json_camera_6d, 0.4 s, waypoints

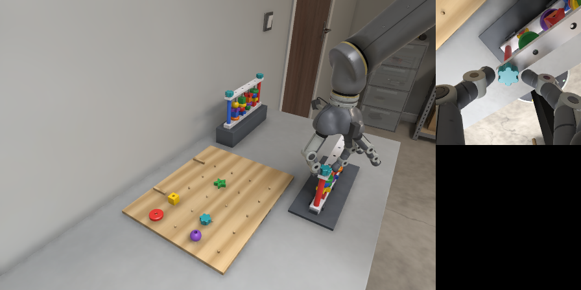R 285 55 738, -1 85 52, 97 -13 23, 36, tips 0 -31 176, 30 124 157, 0 29 178, -30 124 157. Base. Camera 595, 1 -85 -52
{"arm": {"position": [0.285, 0.055, 0.738], "rotation": [-0.260, -0.504, 0.824, 0.966, -0.128, 0.226], "gripper": 0.036, "thumb": [0.000, -0.031, 0.176], "index": [0.030, 0.124, 0.157], "middle": [0.000, 0.029, 0.178], "ring": [-0.030, 0.124, 0.157]}, "base": [0.000, 0.000, 0.000]}

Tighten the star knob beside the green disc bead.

{"arm": {"position": [0.284, 0.055, 0.738], "rotation": [-0.899, -0.235, 0.369, 0.438, -0.466, 0.769], "gripper": 0.036, "thumb": [0.000, -0.031, 0.176], "index": [0.030, 0.125, 0.157], "middle": [0.000, 0.029, 0.178], "ring": [-0.030, 0.124, 0.157]}, "base": [0.000, 0.000, 0.000]}
